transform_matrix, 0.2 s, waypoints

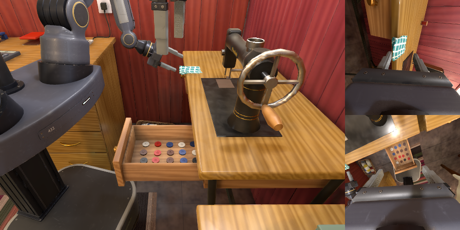R 443 48 1017, 0 0 -100, 0 -100 0, 110. L 344 483 798, 87 24 -43, 42 12 90, 60. Camera 559 -362 1130, -22 78 -58, 96 27 0
right matrix: 1.000 -0.001 -0.003 0.443 -0.001 -1.000 -0.002 0.048 -0.003 0.002 -1.000 1.017; gripper: 0.110
left matrix: -0.269 0.416 0.869 0.344 0.963 0.116 0.242 0.483 0.000 0.902 -0.432 0.798; gripper: 0.060

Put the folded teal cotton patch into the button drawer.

right matrix: 1.000 -0.001 -0.001 0.443 -0.001 -1.000 -0.001 0.049 -0.001 0.001 -1.000 1.017
left matrix: -0.270 0.171 0.948 0.331 0.963 0.048 0.265 0.479 0.000 0.984 -0.177 0.773
